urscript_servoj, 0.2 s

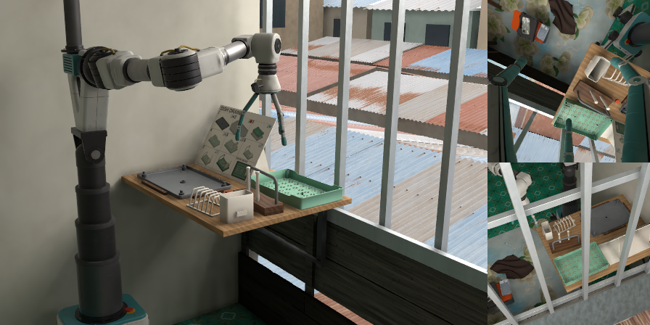R joints 108 83 -98 116 96 -97 -56, 453 -431 315, 1 -2 -100, 0 100 -2, 175, tips 0 -96 200, 83 48 200, -83 48 200. Torso joints 432. Base. Camera -585 -2057 751, 49 83 -26, 86 -50 0
servoj([1.8835, 1.4414, -1.7118, 2.0298, 1.6823, -1.6844, -0.9742])
rq_move(0)
set_thumb([0.000, -0.096, 0.200])
set_index([0.083, 0.048, 0.200])
set_middle([-0.083, 0.048, 0.200])
set_torso([0.432])
set_base([0.000, 0.000, 0.0000])

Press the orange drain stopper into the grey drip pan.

servoj([1.8868, 1.4330, -1.7095, 2.0391, 1.6847, -1.6880, -0.9584])
